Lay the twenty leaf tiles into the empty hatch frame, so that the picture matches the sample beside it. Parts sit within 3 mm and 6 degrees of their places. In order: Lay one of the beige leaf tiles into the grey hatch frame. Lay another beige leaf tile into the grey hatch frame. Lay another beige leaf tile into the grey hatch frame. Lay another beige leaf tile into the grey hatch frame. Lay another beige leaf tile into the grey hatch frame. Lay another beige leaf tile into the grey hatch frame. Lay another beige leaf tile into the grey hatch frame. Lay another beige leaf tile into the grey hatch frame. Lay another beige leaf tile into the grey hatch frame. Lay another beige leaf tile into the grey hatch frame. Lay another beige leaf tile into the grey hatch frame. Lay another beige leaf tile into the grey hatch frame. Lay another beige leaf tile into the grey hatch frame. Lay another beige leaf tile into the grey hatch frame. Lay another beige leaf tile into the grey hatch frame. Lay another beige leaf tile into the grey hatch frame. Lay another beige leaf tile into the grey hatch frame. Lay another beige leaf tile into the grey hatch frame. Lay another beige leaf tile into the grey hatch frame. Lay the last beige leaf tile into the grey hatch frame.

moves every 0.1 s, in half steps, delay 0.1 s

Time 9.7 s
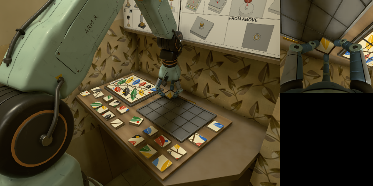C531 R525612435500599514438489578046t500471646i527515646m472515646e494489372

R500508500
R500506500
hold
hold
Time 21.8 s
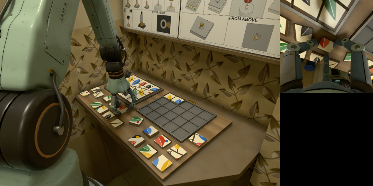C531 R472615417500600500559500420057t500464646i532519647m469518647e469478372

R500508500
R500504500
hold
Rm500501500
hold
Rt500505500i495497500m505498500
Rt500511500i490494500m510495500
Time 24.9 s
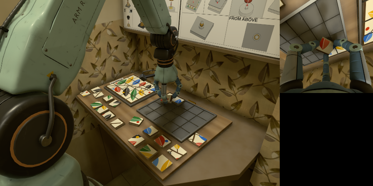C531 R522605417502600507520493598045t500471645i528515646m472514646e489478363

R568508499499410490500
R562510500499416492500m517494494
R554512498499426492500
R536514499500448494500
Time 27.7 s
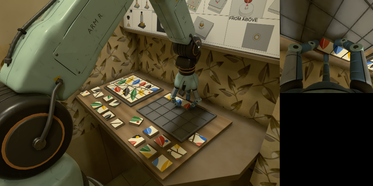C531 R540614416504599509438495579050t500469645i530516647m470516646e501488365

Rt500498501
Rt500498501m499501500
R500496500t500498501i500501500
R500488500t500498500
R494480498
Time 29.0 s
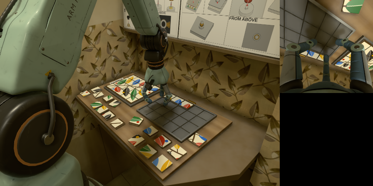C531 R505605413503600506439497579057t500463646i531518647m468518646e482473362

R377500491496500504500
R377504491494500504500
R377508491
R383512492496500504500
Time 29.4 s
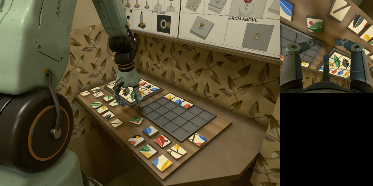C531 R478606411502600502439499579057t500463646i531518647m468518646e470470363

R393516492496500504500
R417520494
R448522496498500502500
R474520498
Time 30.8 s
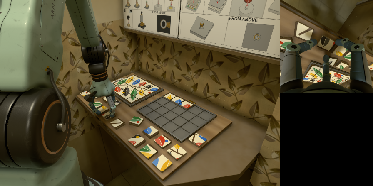C531 R458613409500600500439500580057t500463646i531518647m468518646e462473368

R500518500
R500516500
R500512500
R500508500
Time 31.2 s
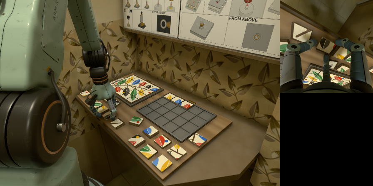C531 R458616409500600500439500580057t500463646i531518647m468518646e462475370

hold
Ri501500500
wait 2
Rt500512500i491495500m510495500
Rt500504499i495497499m506497499
Rt500509497i487493496m513493496
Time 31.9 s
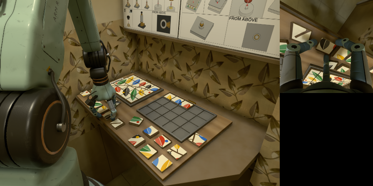C531 R458616409500600500439500580054t500466647i531518646m469517647e462476371

Rt500511495i482490493m517491493
R502498500i483491494m516492494
R502488500t500510497
R506478500
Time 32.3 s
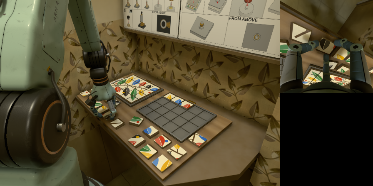C531 R458616409500600500439500580046t500470645i528515646m473515646e462475370

R516472499
R538474499
R568476499502500500500
R594478497
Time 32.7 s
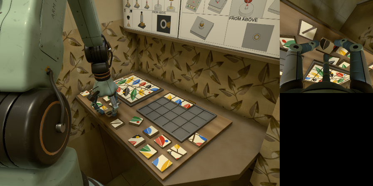C531 R462611409500600500439500580046t500470645i528515646m473515646e464472367

R608480496504500498500
R614482496
R614484496504500498500
R614488498504500496500
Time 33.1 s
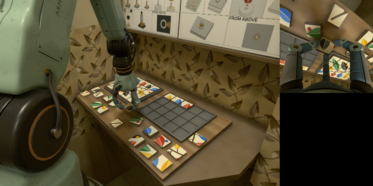C531 R485607408500600503439498580046t500470645i528515646m473515646e474470362

R616492498504500496500
R614496496
R614500496502500498500
R614504496504498496500
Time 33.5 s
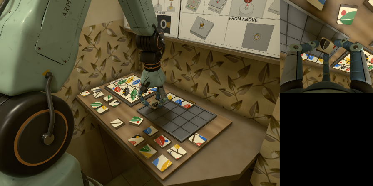C531 R510605408501600506439496579046t500470645i528515646m473515646e485472359

R614508496
R608510496504500498500
R598514497504500498500
R578516496
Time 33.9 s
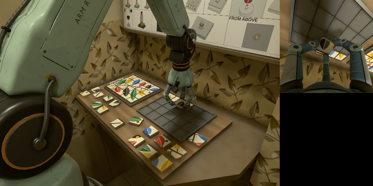C531 R535606407502600508439495579046t500470645i528515646m473515646e497479359

R550516498502500498500
R524516500
R508514499
R500510500
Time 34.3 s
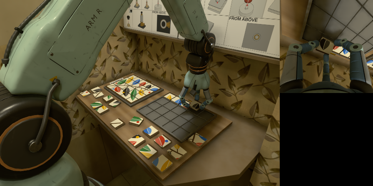C531 R548610407503600509438494579046t500470645i528515646m473515646e503484359

hold
hold
R500500500
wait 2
R500504500502502500500
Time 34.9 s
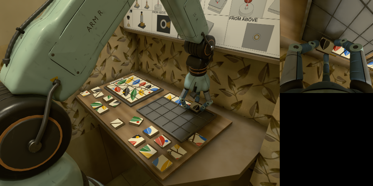C531 R548611407503599510438494579046t500470645i528515646m473515646e504485360

R500510500
R500512498i483493494m516494494
R500510500
R500506500
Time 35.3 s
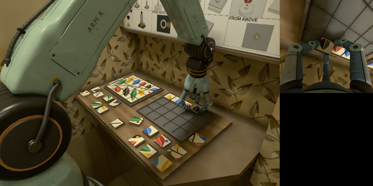C531 R548613407503599510439494579046t500470645i528516646m473515646e505486360

R500504500
hold
hold
hold
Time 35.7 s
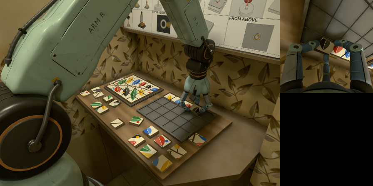C531 R548614407503599510439494579046t500470645i528516646m473515646e505486360

Rt500504499i491496498m509497498
Rt500499500i499500500m501500500
Rt500498500i502501500m498501500
Rt500497500i502501500m498501500
hold
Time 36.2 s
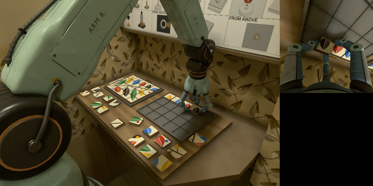C531 R548614407503599510439494579051t500468645i530517646m471516646e505486360

Rm499501500
R500496500t500498500i501501500m499501500
R500490500t500498501m498502500
R496482494t500498501
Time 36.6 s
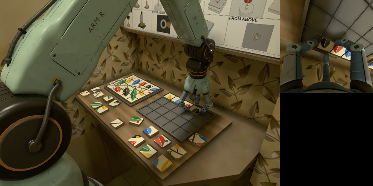C531 R548613407503599510439494579054t500466646i531517646m470517646e505486360

R491476487498502502500
R484476469t500499500
R472480446496500500500
R461482427496500500500
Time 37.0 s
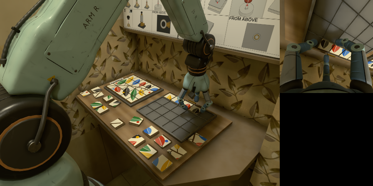C531 R545608402503600509440494580056t500464646i531518646m468518646e502482357

R454486415496502502500
R451492409494502502500
R451496409492502503500
R451500407492502503500
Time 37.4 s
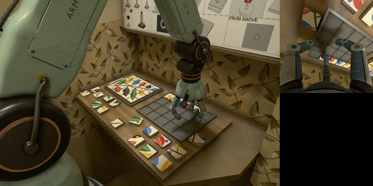C531 R535606383502600506441496580057t500464646i531518646m468518646e497472349

R451504407494502504500
R452510413494502504500
R456514421494502502500
R468516438
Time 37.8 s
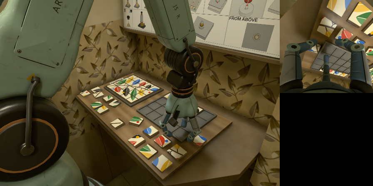C531 R523608361500600502442499582057t500464646i531518646m468518646e493466341

R479518461496500500500
R488520479
R498516494
R500508500
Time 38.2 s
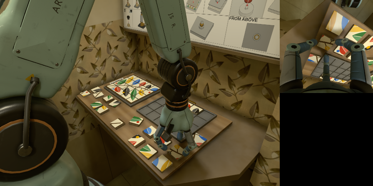C531 R520611355500600500442500582057t500464646i531518646m468518646e495466341

R500504500
R500504500
hold
hold
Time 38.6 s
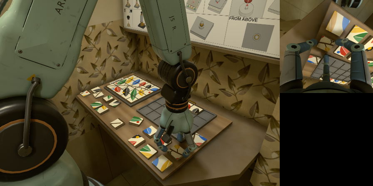C531 R520612355500600500442500582057t500464646i531518646m468518646e496467342

hold
R500508500
R500516500
R500518500
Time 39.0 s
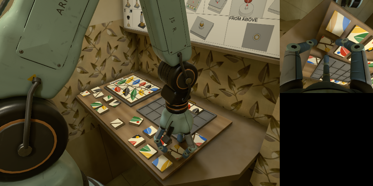C531 R520614355500600500442500582057t500464646i531518646m468518646e496468342

R500516500
R500512500
R500506500
R500504500
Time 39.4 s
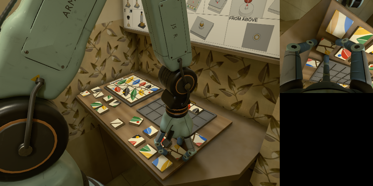C531 R520616355500600500442500582056t500464646i531518646m469518646e499470344

Rm499500501
Ri501501501
hold
Rt500505501i496498501m504497501
Rt500501500i499500500m501499500
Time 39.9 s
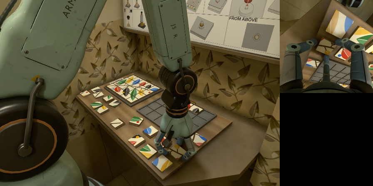C531 R520616355500600500442500582056t500464646i531518646m469518646e499470344

Rt500505499i492496498m508495498
Rt500510497i485492495m515491495
Rt500514496i482490494m519489493
hold
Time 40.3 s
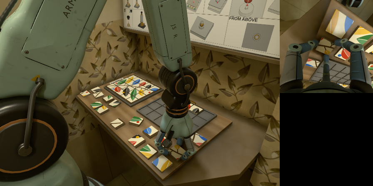C531 R521617356500600500442500582048t500469646i528515646m472516646e499471344

R498500498
R500492498
R500482500500502500500m517492494
R500476504500510500500i483492494
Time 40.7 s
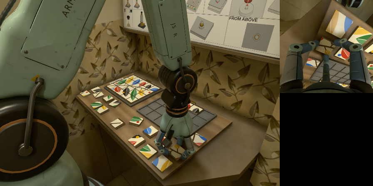C531 R520615355500600500443500582046t500470646i528515646m473515646e498469343

R503474510500520500500
R510478521500542500500
R514484531502562498500
R517488539502576496500
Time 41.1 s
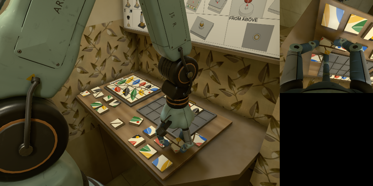C531 R522610359500600500464500593046t500470646i528515646m473515646e495467342

R517488543502584496500
R517488545504590498500
R517490545506590498500
R517492545506590498500
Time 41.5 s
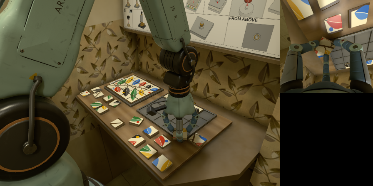C531 R526608368503600501527498596046t500470646i528515646m473515646e493467344

R517492545506590498500
R517494543506590498500i483493494m517493494
R517496543506590496500
R517498545508590495500
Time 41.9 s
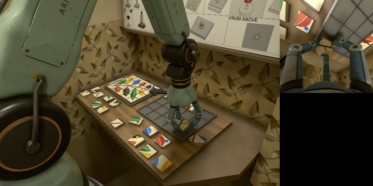C531 R529606378506600501581494558046t500470646i528515646m473515646e493469347

R517500545510590497500
R517502543510590497500
R519502543510590497500
R517504543510588497500
